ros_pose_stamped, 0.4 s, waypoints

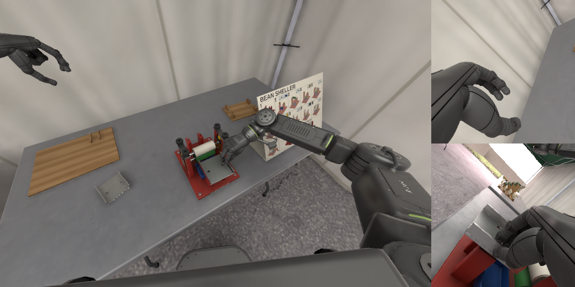R 432 -78 862, -16 37 -91, -37 84 40, 0, tips 13 36 103, 20 46 106, 5 46 106, -9 36 47, -18 35 43. L 543 360 1156, 28 -11 -95, -90 32 -30, 35, tips 13 -15 104, 20 -63 106, 5 -63 105, -9 -34 55, -18 -33 50. Base. Camera 130 -6 1331, 64 -6 -77, -9 -100 0
right_pose: {position: {x: 0.4318, y: -0.0785, z: 0.8622}, orientation: {x: 0.202, y: -0.957, z: -0.202, w: 0.042}}
right_gripper: {position: 0.0000}
right_thumb: {thumb_x: 0.0133, thumb_y: 0.0356, thumb_z: 0.1033}
right_index: {index_x: 0.0203, index_y: 0.0456, index_z: 0.1057}
right_middle: {middle_x: 0.0051, middle_y: 0.0456, middle_z: 0.1057}
right_ring: {ring_x: -0.0087, ring_y: 0.0359, ring_z: 0.0466}
right_little: {little_x: -0.0183, little_y: 0.0354, little_z: 0.0427}
left_pose: {position: {x: 0.5430, y: 0.3602, z: 1.1563}, orientation: {x: -0.568, y: 0.809, z: -0.125, w: 0.084}}
left_gripper: {position: 0.0350}
left_thumb: {thumb_x: 0.0133, thumb_y: -0.0155, thumb_z: 0.1042}
left_index: {index_x: 0.0200, index_y: -0.0630, index_z: 0.1055}
left_middle: {middle_x: 0.0055, middle_y: -0.0631, middle_z: 0.1049}
left_ring: {ring_x: -0.0087, ring_y: -0.0341, ring_z: 0.0553}
left_little: {little_x: -0.0177, little_y: -0.0332, little_z: 0.0498}
base: {forward: 0.0000, left: 0.0000, turn_left: 0.000}

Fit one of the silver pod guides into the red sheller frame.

right_pose: {position: {x: 0.4316, y: -0.0788, z: 0.8515}, orientation: {x: 0.202, y: -0.957, z: -0.203, w: 0.043}}
right_gripper: {position: 0.0001}
right_thumb: {thumb_x: 0.0189, thumb_y: 0.0650, thumb_z: 0.0861}
right_index: {index_x: 0.0145, index_y: 0.0237, index_z: 0.0937}
right_middle: {middle_x: 0.0035, middle_y: 0.0240, middle_z: 0.0908}
right_ring: {ring_x: -0.0090, ring_y: 0.0353, ring_z: 0.0472}
right_little: {little_x: -0.0180, little_y: 0.0354, little_z: 0.0427}
left_pose: {position: {x: 0.5428, y: 0.3602, z: 1.1564}, orientation: {x: -0.568, y: 0.809, z: -0.125, w: 0.083}}
left_gripper: {position: 0.0348}
left_thumb: {thumb_x: 0.0138, thumb_y: -0.0155, thumb_z: 0.1040}
left_index: {index_x: 0.0200, index_y: -0.0629, index_z: 0.1055}
left_middle: {middle_x: 0.0055, middle_y: -0.0630, middle_z: 0.1049}
left_ring: {ring_x: -0.0088, ring_y: -0.0334, ring_z: 0.0553}
left_little: {little_x: -0.0183, little_y: -0.0331, little_z: 0.0492}
base: {forward: 0.0000, left: 0.0001, turn_left: 0.000}
